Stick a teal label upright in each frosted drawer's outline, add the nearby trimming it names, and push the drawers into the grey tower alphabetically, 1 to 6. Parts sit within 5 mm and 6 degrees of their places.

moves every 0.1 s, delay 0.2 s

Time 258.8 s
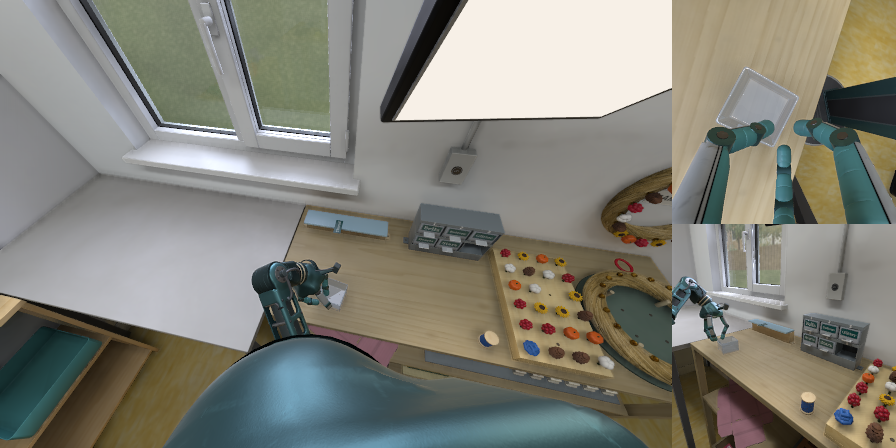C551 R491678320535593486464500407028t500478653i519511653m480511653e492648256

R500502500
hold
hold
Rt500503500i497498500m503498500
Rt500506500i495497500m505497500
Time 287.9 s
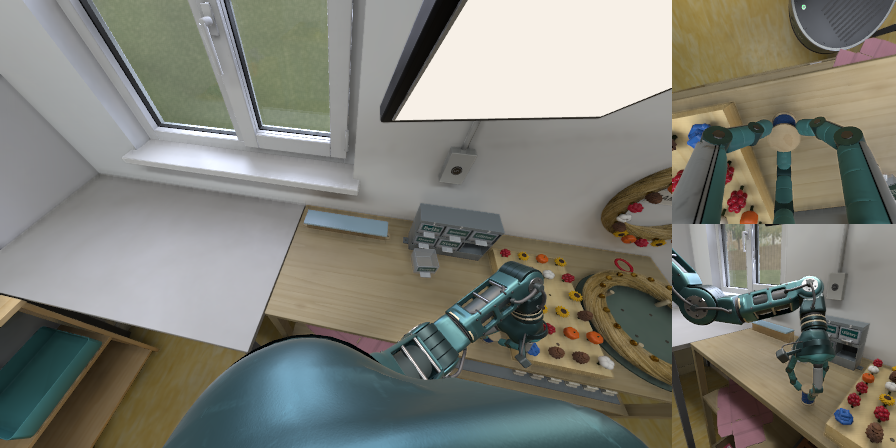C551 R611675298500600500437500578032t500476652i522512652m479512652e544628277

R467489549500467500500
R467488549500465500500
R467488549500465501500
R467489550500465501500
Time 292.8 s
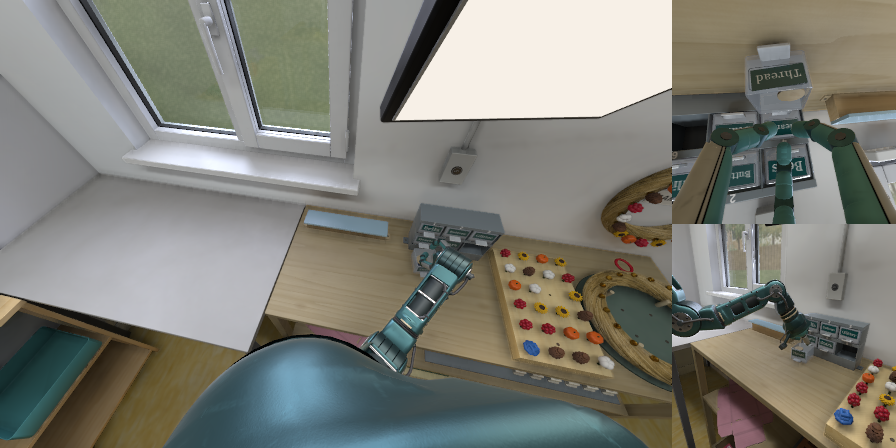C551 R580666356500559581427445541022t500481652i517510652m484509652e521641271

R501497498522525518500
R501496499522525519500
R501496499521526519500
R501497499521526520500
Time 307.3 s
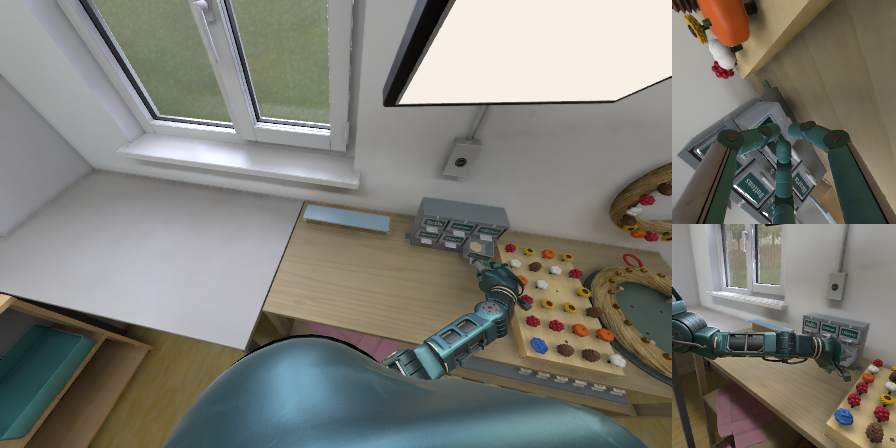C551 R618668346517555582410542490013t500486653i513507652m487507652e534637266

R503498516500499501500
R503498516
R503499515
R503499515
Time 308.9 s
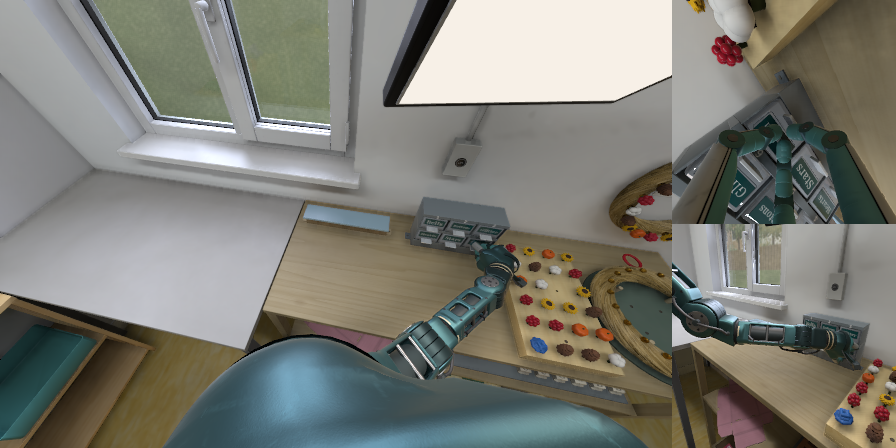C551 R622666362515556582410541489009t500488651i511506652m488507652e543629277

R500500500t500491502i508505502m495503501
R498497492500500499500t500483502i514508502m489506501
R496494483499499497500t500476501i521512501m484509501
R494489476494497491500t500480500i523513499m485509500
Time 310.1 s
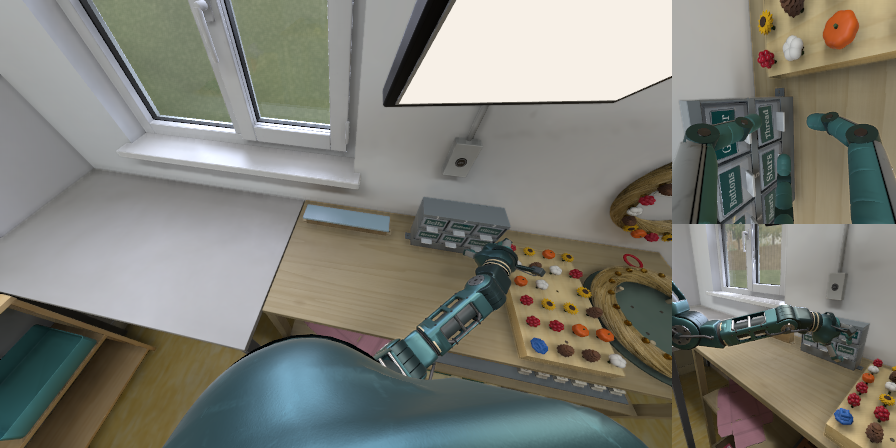C551 R618657349543572554448569450060t500462652i534519652m467519653e530638271

R495493500476494473500
R496495500476494473500
R496495499476494472500
R496495499476494472500
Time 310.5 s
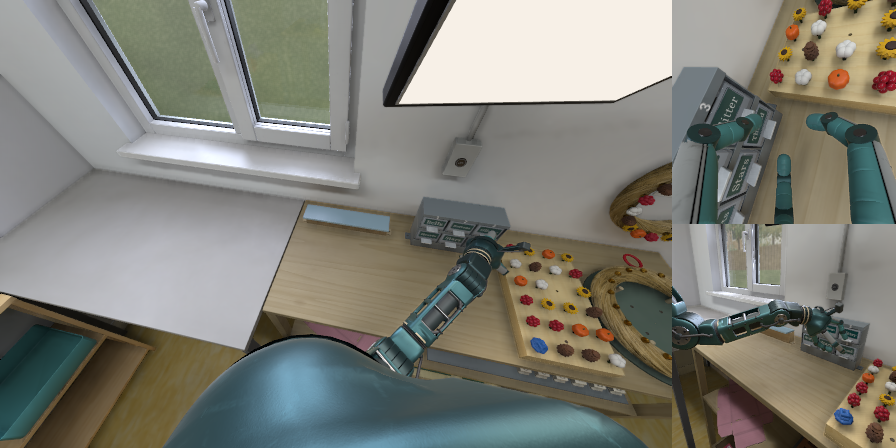C551 R617655348568565534481560423060t500462653i533519652m467519653e525640272

R495496499476494472500
R496495499476494472500
R496496498476494473500
R496496498476495473500
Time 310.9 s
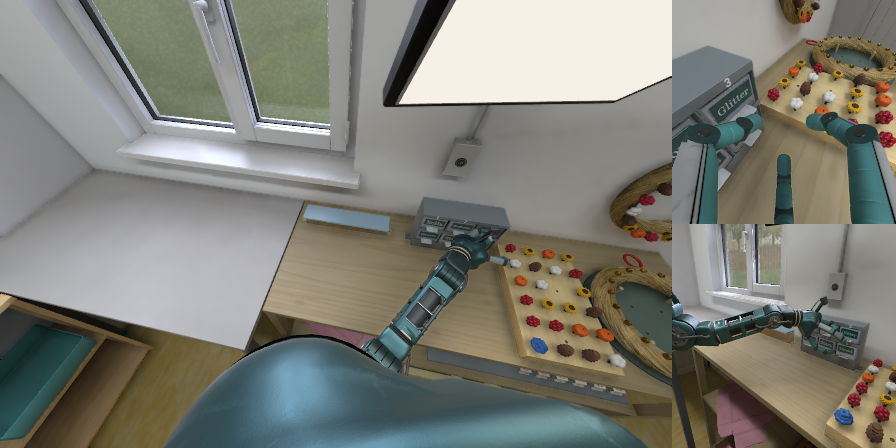C551 R615652347589541522508531405060t500462653i533519652m467519653e520642270

R496496498476495472500
R496496497476495472500
R496496497476495472500
R495497497475495472500
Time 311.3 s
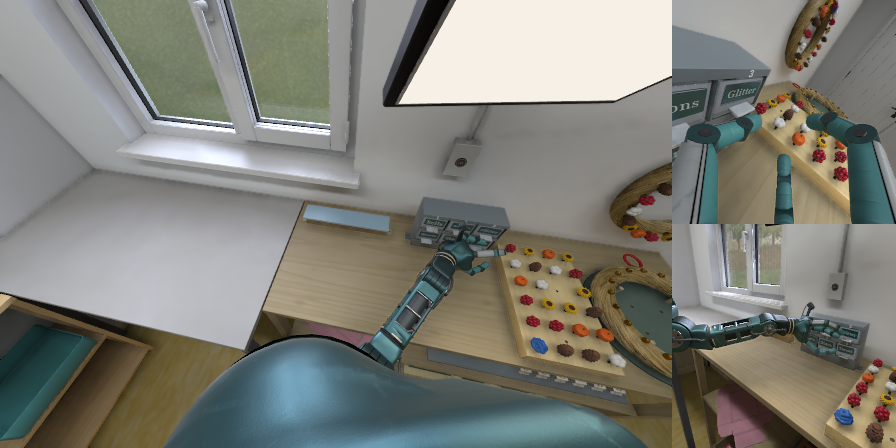C551 R614649346598509520520491403060t500462653i533519652m467519653e517643268

R496496496475495472500
R496495496475495472500
R496496496478496475500
R498498498487497486500
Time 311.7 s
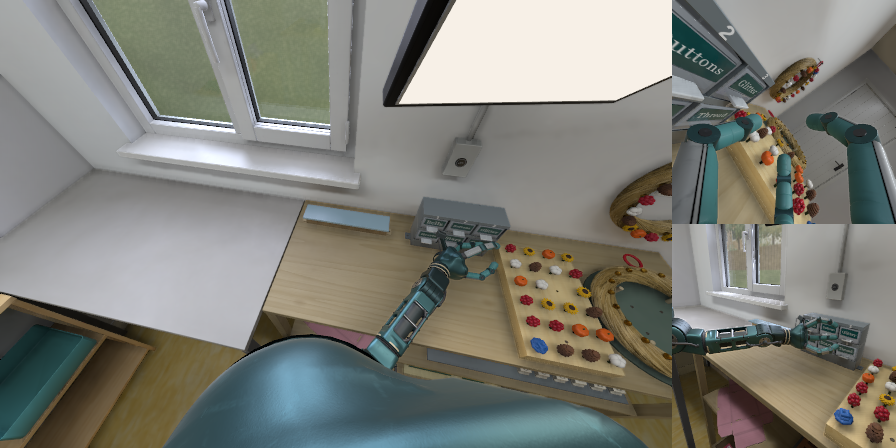C551 R612647345593478529515450415060t500462653i533519652m467519653e515645265

R499499500495499495500
hold
R500500501500500500500
hold
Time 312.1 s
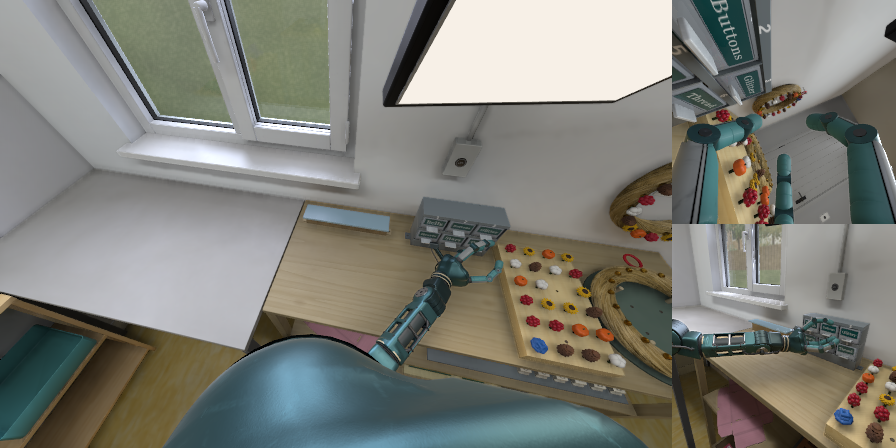C551 R611646344587467536506434425060t500462653i533519652m467519653e515645264

hold
R498498498490498489500
R496497496480496477500
R496497494475495473500
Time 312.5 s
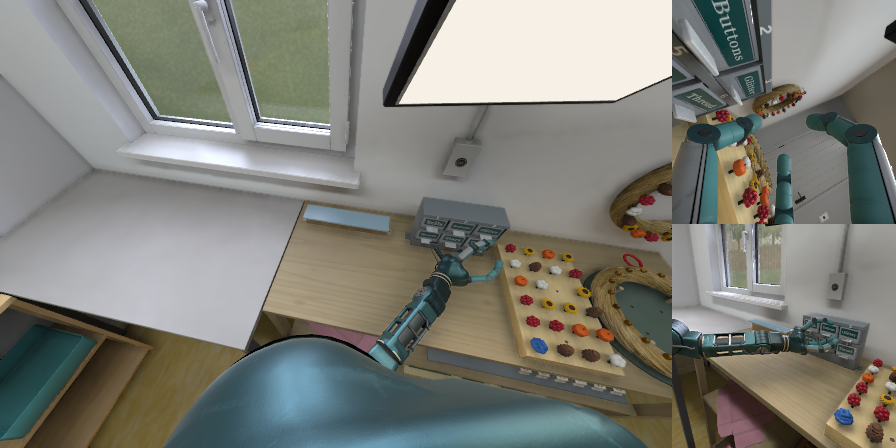C551 R611645344586466537506433426060t500462653i533519652m467519653e515645264

R496496494474495472500
R496496495474494472500
R495497496475494472500
R495496496475494472500
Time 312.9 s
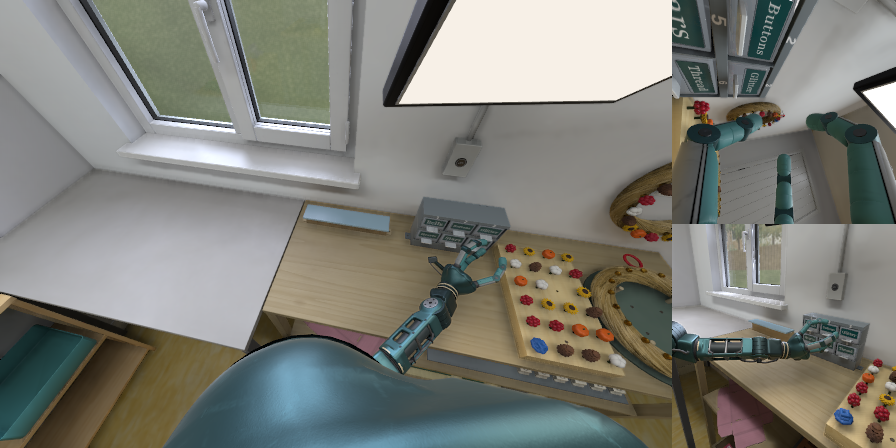C551 R609644343566453558479414453060t500462653i533519652m467519653e515645260

R496496495475494472500
R496496495475494473500
R496497496475494473500
R495497496475494473500
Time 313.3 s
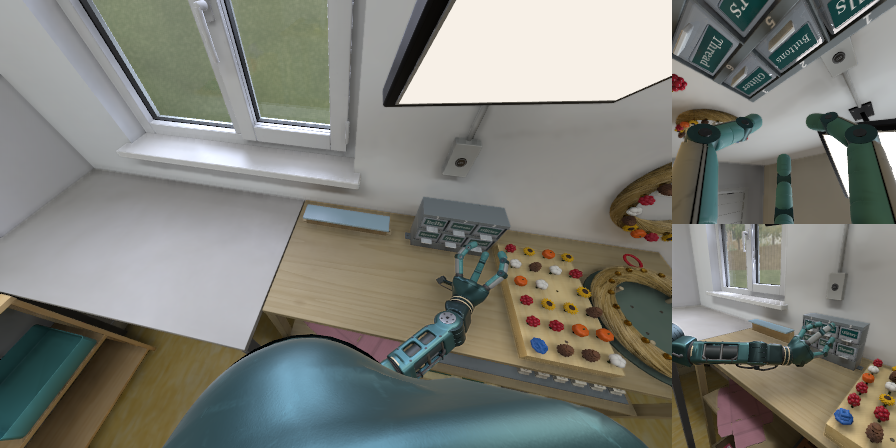C551 R607642341544454577451416478060t500462653i533519652m467519653e517645258

R495497495475494473500
R496498495475493473500
R496499496476493473500
R495499496476494473500
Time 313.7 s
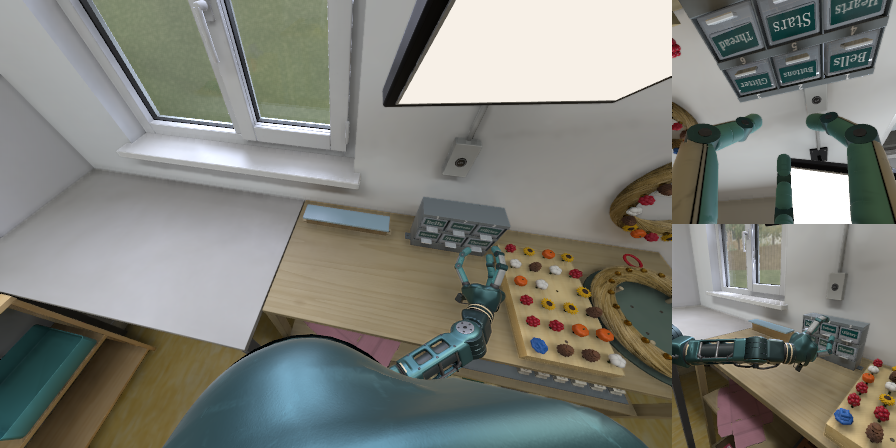C551 R604642340519477595419441502060t500462653i533519652m467519653e519645257

R495499496475494473500
R494500496475494473500
R494501496476494473500
R494502497477494475500
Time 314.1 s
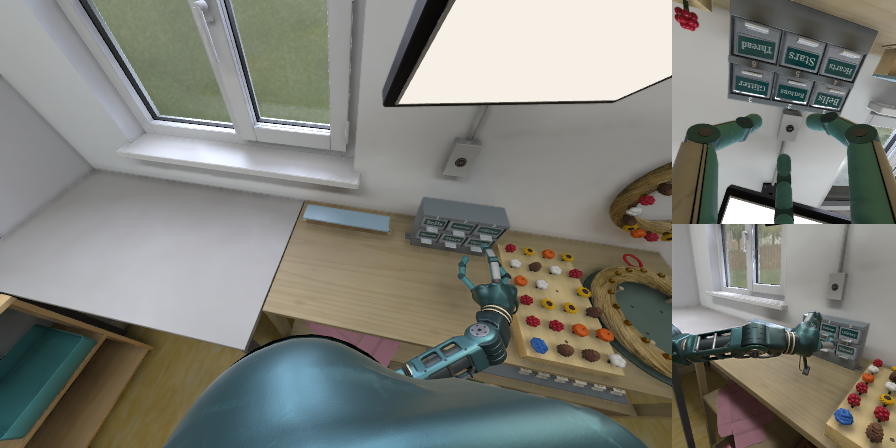C551 R601642338506508599402480508060t500462653i533519652m467519653e520645256

R494502497478495477500
R494504497481496480500
R494505497484496483500
R494506498486497485500
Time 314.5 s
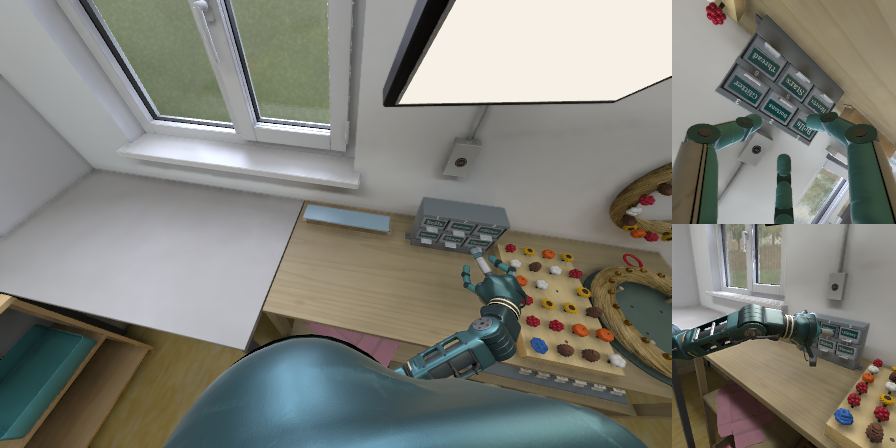C551 R599644336507538592402518500060t500462653i533519652m467519653e520645257

R495506498488498487500
R494507497492499491500
R494507497494499494500
R496505498497499496500
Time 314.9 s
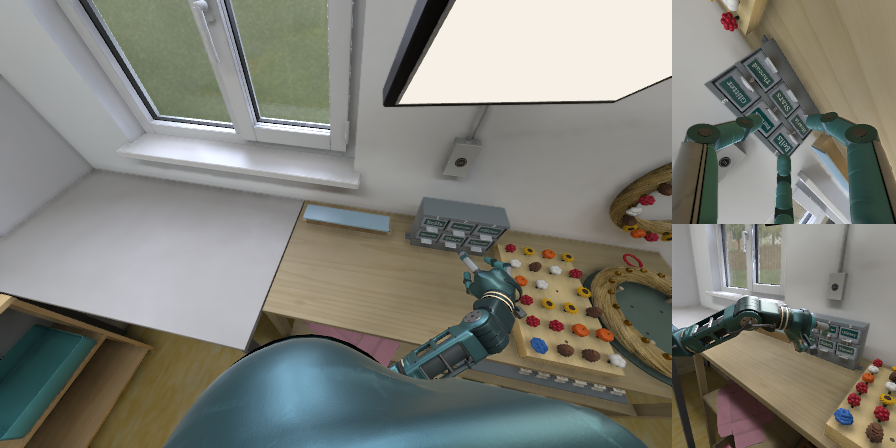C551 R597647335513552584407536492060t500462653i533519652m467519653e518645257

hold
hold
hold
hold
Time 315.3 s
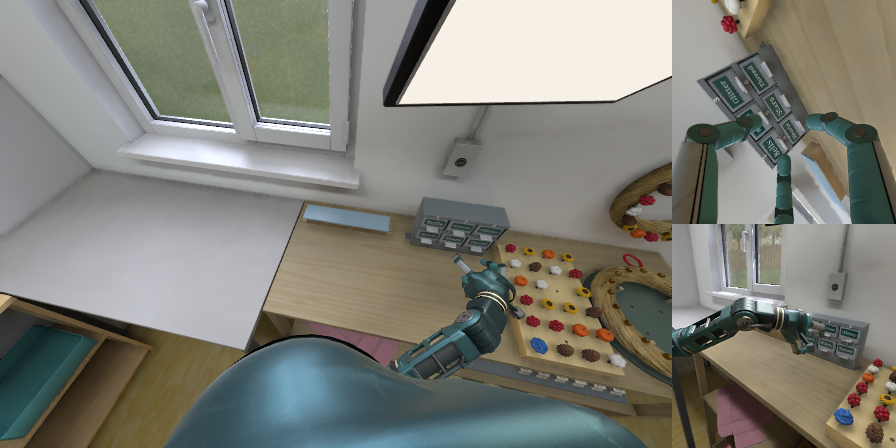C551 R596649334516556581410542489060t500462653i533519652m467519653e515646256

hold
hold
hold
hold
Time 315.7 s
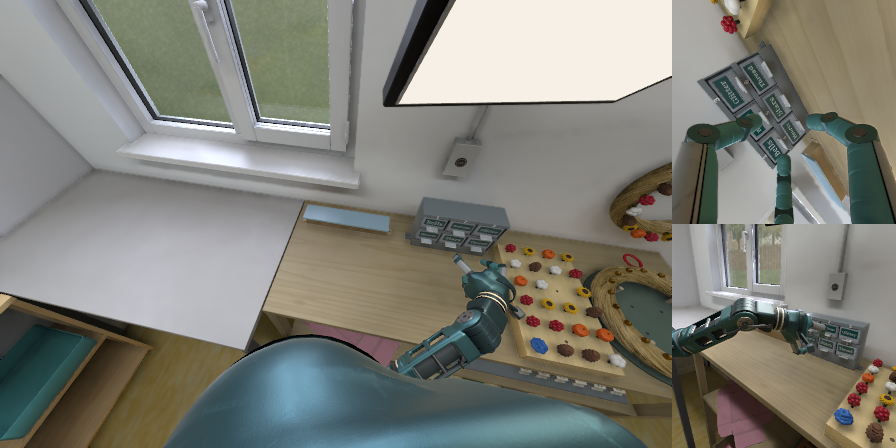C551 R596649334516556581410541489060t500462653i533519652m467519653e515646256

hold
hold
hold
hold
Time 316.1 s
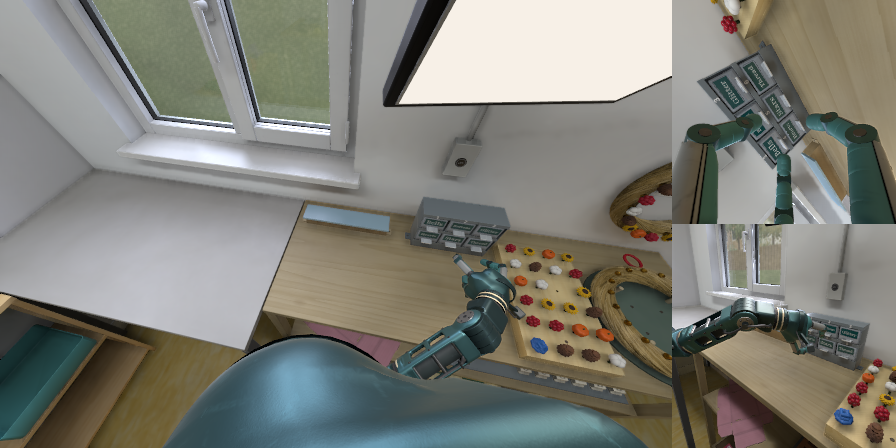C551 R596649334516556581410541489060t500462653i533519652m467519653e515646256

done
